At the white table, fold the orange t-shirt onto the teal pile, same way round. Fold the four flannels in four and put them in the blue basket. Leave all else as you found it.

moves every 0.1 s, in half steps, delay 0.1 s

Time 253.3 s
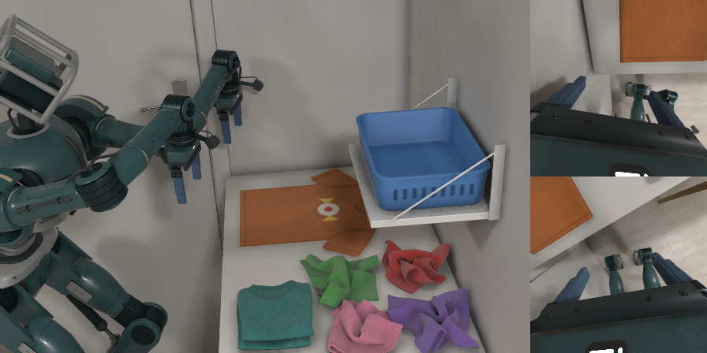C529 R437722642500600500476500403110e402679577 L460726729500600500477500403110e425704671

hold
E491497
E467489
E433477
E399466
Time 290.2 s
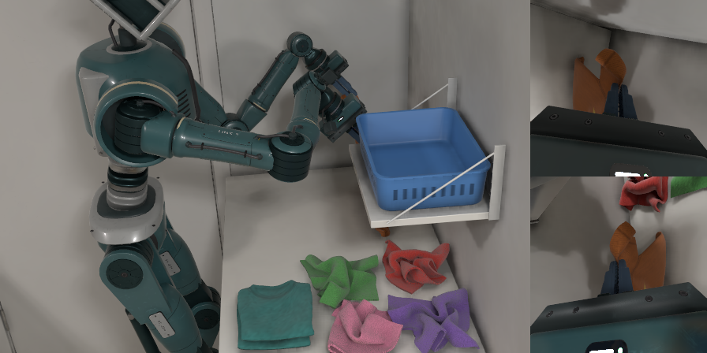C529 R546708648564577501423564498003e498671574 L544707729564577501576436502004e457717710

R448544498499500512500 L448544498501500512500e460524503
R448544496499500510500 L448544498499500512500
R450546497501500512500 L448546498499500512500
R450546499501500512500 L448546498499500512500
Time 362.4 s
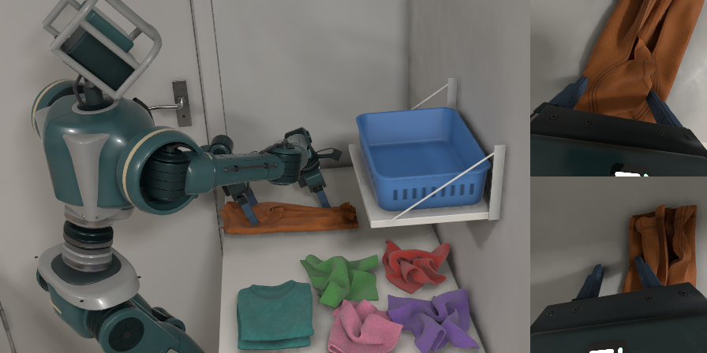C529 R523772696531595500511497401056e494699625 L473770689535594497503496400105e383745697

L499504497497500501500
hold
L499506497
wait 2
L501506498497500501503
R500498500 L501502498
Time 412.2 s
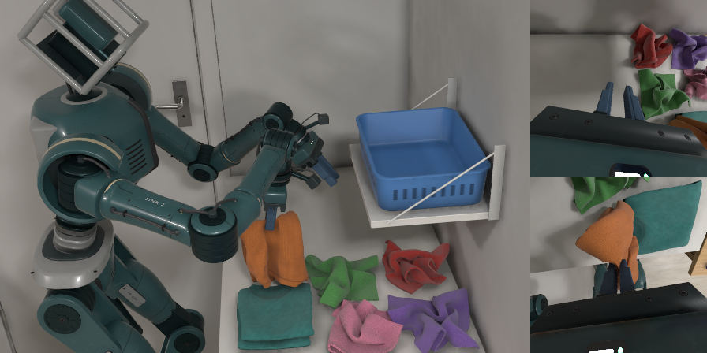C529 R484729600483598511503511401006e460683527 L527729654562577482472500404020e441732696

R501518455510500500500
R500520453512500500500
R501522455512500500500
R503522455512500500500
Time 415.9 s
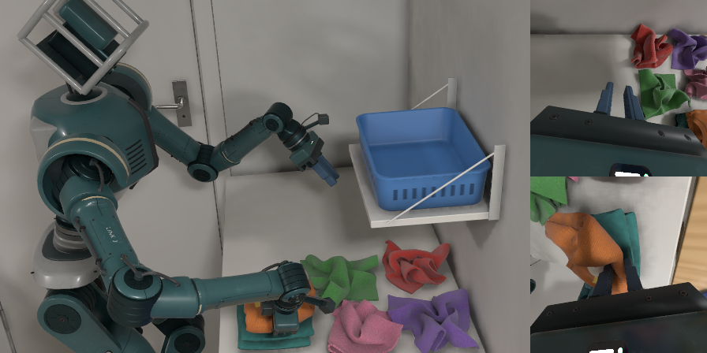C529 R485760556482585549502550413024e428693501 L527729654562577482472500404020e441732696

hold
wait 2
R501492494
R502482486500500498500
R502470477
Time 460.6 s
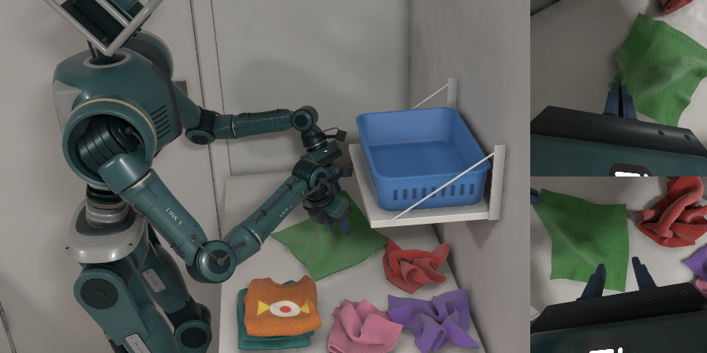C529 R527748625531589533572500431046e455716558 L531756685534588468431500428004e440715720

R524532545 L522536547
R528534548 L522532547
R530532546 L519528541
R527526538 L515520532
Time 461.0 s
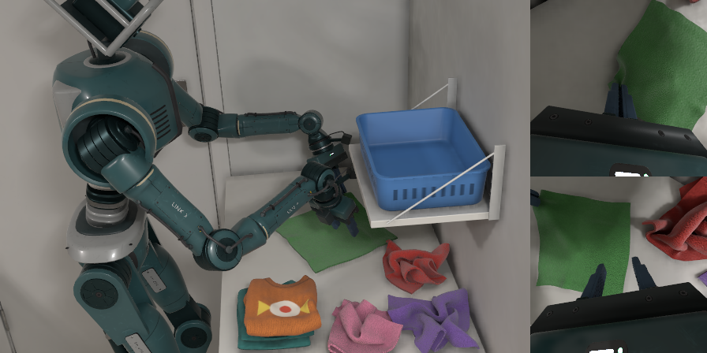C529 R532755635531589533572500431046e459715568 L536763695534588468431500428004e442713721

R519518527 L510514521
R511508514 L504508510
hold
L500500500
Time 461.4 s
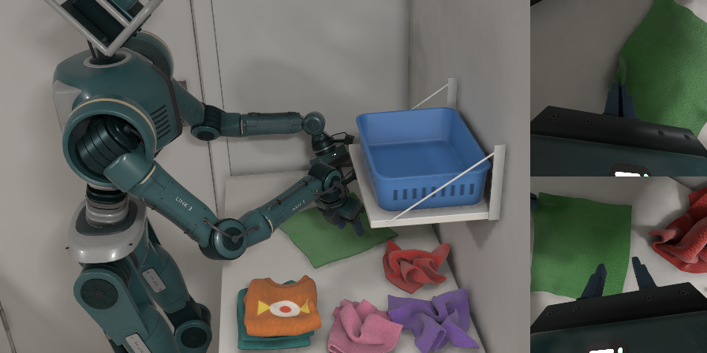C529 R535757639531589533572500431046e461713572 L537765697534588468431500428004e443713721

R500500500
hold
R499502496 L503500495 B500500502
R500500490500502500500 L505500491500502500500 B500500504
R501500484500504500500 L508500485500504500500 B500500507
R500500478500506500500 L509500478498504500500 B500500510
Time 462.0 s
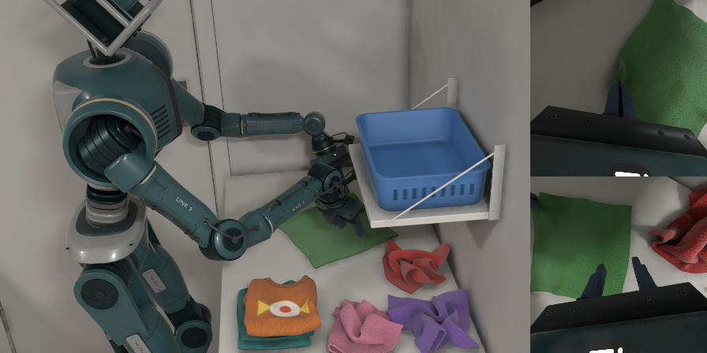C529 R535757638531589533572500431046e461714571 L537765697534588468431500428004e443713720

R500500472500506500500 L512500472498506500500 B501501514
R501500467500506500500 L513500468500506500500 B501501516
R501500466500506500500 L517500463500508500500 B501501518
R501502460500508500500 L517500458500508502500 B500500520
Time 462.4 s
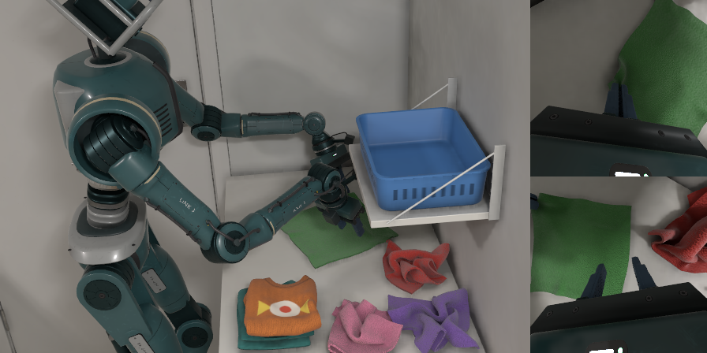C529 R535757638531589533572500431046e462715570 L537765697534588467431500428004e443712719

R501500456500510500500 L519500456500508500500 B500501522
R502500454498510500500 L520500454500508500500 B501501523
R503500456500508500500 L520500452500510500500 B501501524
R501502454500508500500 L521500453500510500500 B501500524
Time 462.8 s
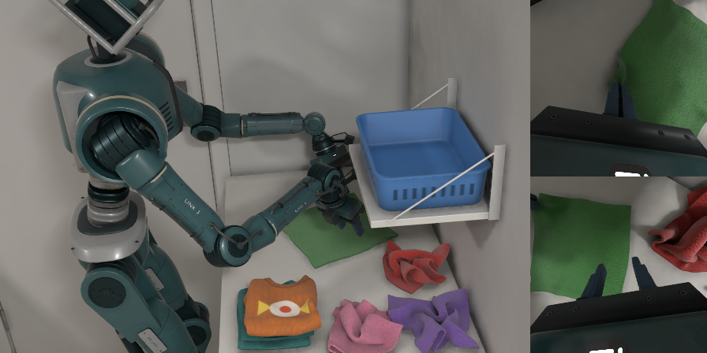C529 R535757638531589533572500431046e464716568 L537765697534588467431500428004e443711717

R500502452500510500500 L520500451500510500500 B500501524
R501498456500510500500 L519500454500508500500 B501501522
R502500456500508500500 L520500456500508500500 B501501521
R502500460500508500500 L518500458500508500500 B501500520
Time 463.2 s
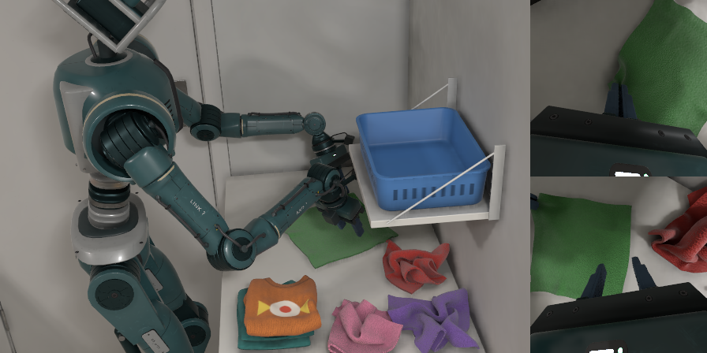C529 R535757638532589533572500431046e466718567 L537765697534588468431500428004e443710715

R501502464500508500500 L517498462500508500500 B500500519
R501500468500506500500 L513500468500506500500 B500501517
R501500474500504500500 L511500475500506500500 B500501514
R501500480500504500500 L507500480 B501501510
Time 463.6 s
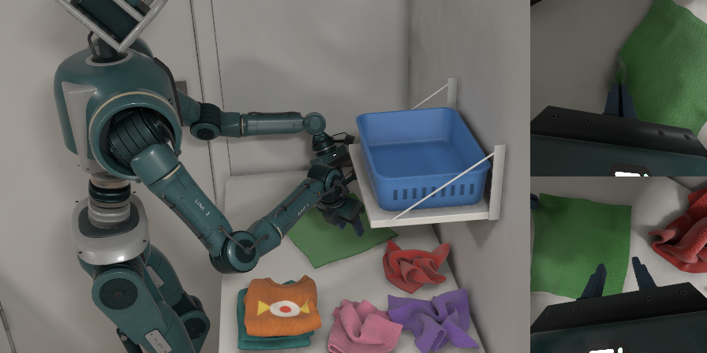C529 R535757639531589533573500431046e467718566 L537765697534588468431500428004e443709714

R501502486 L505500484500502500500 B501500507
R501500490500502500500 L505500490 B500500504
hold
hold
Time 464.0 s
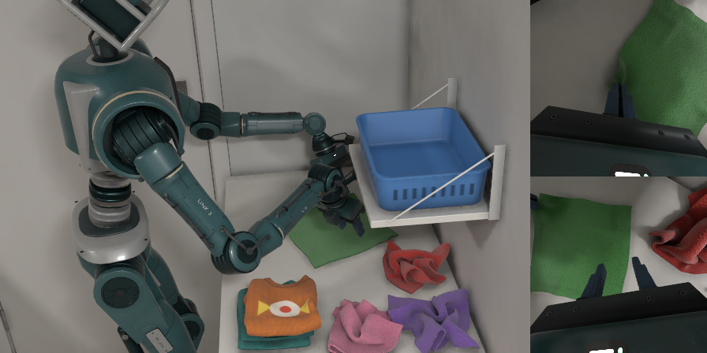C529 R535757638532589533572500431046e467718565 L537765697534588468431500427004e443708713

hold
hold
R500500500 L500500500
Le500508482
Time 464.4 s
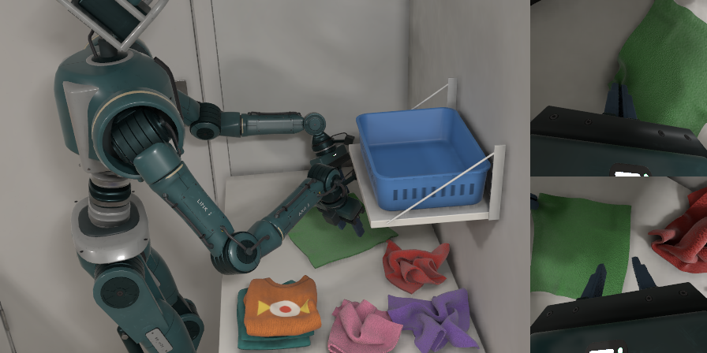C529 R535757638532589533572500431046e467718565 L537765697534588468431500427004e443708713

Le501514468
Le501514464
Le503512464
Le503510464
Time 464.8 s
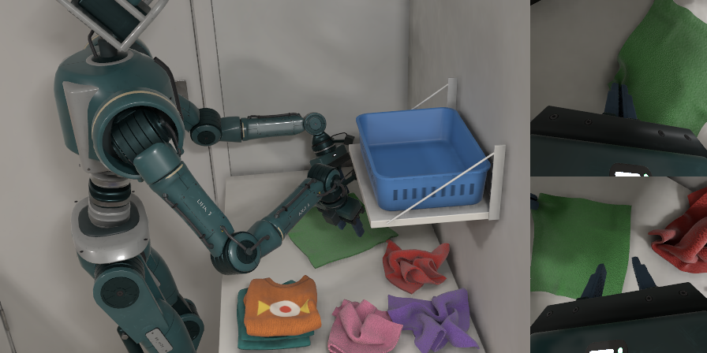C529 R535757638532589533572500431046e467718565 L537765697534588468431500427004e444711707

Le503506468
L500500498
hold
hold
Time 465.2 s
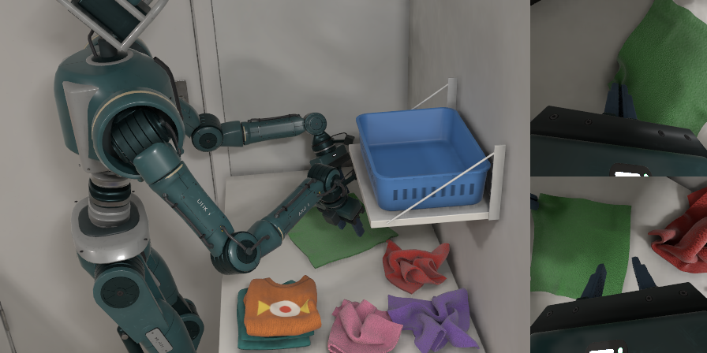C529 R535757638532589533572500431046e467718565 L537765697534588468431500427004e444712702

hold
L500500500500500500521
L500502502
L500506502
L502510502
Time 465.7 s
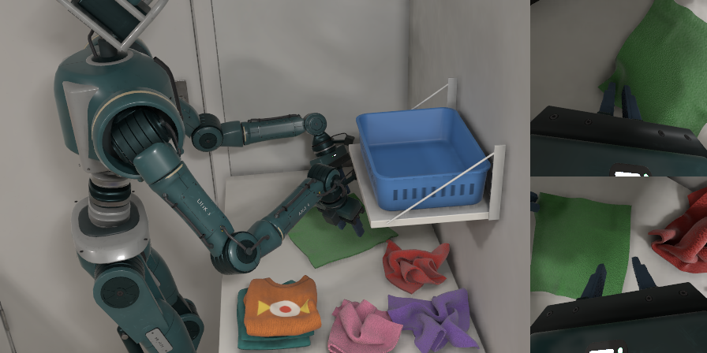C529 R535757638532589533572500431046e467718565 L537766697534588468431501427025e444712703

L502512502
L502514502
L502514502
L500510500
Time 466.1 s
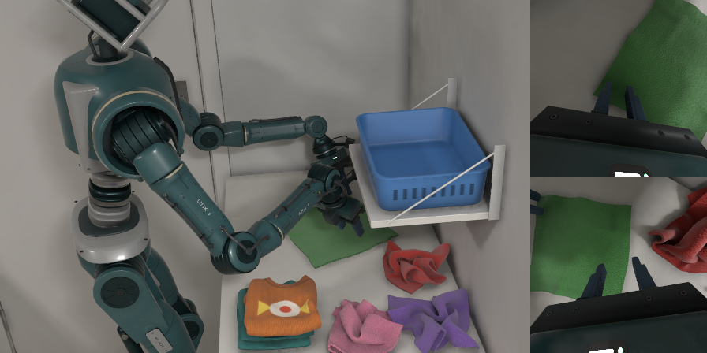C529 R535757638532589533572500431046e467718565 L538768698534588468431500427025e445711703

L500506500
L500504500
hold
hold
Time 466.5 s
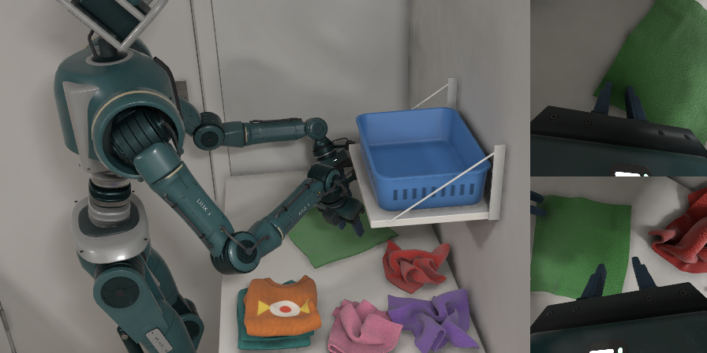C529 R535757638532589533572500431046e467718565 L538769698534588468431500427025e445711703

R498506504500494500514 L500494502500500500535
R493514507498486502500 L500488502
R489522509496476504500 L500480504
R489526511496470504500 L500478502
R491524511494466503500 L498480502502504502500
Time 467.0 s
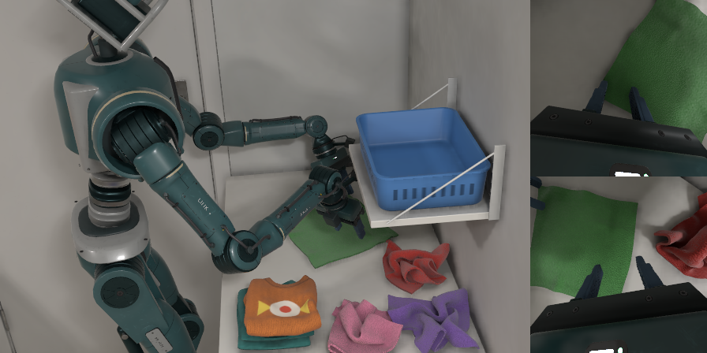C529 R533761640526590535580500440060e469717566 L538766698534588468431500427049e445711703

R493518511494466501500 L494484499506506505500
R495514512492466503500 L488484495507510507500
R497512510492468503500 L479486490507512507500
R499510510490468503500 L473488488507512509500
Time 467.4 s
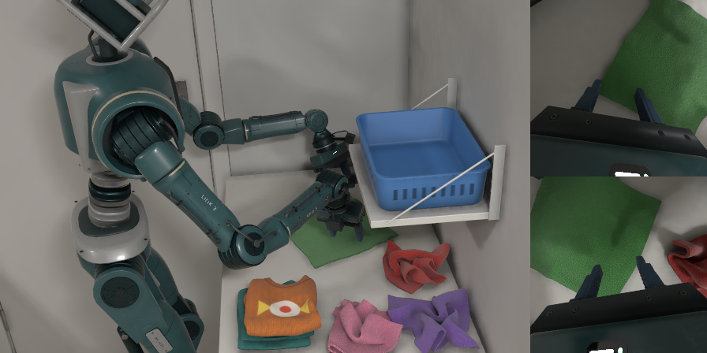C529 R532765642514593535593499464060e473714568 L535762697529591470427501432060e445711703

R497510508490468503500 L469492485509512509500
R499508508490466503500 L467494483509512509500
R499506506492466503500 L467496483509512509500
R499504506490466501500 L469500483509514509500
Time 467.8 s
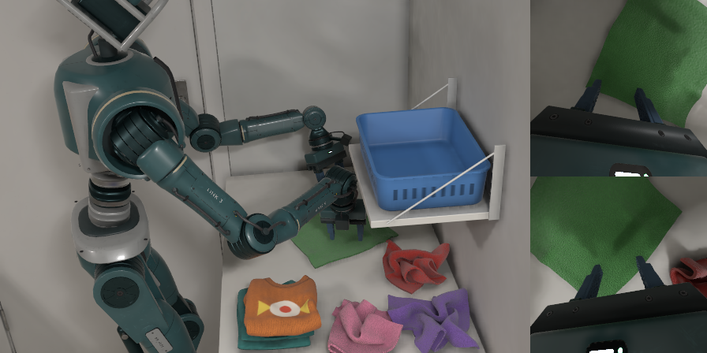C529 R532766644505595531599499485060e478711573 L529761695522594474422501437060e442713703

R502504504490468499500 L473502484509514507500
R502504504490468499500 L473504486509514507500
R504504504488468499500 L473506486509512507500
R506504505488468497500 L471510485511512507500
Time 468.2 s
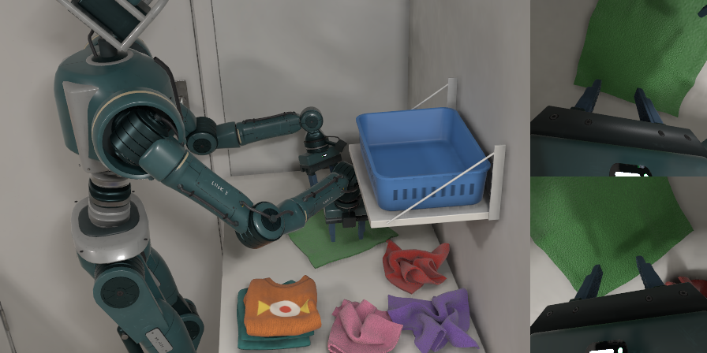C529 R532767645498597523599499512060e482707578 L523761691514597480416501446060e440715703

R506502505488468497500 L471512485511514507500
R504502502488468497500 L471516485509514507500
R506502503488470497500 L473518486509512507500
R506502503492476499500 L477516488508510505500
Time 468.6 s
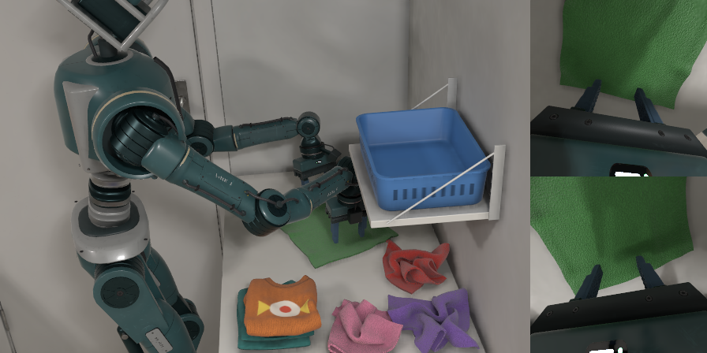C529 R533768645496599515595499532060e485703583 L518764688508599485411500454060e438717702

R504500500494482499500 L483510488506508505500
R502498500496490500500 L490506495504504502500
hold
hold
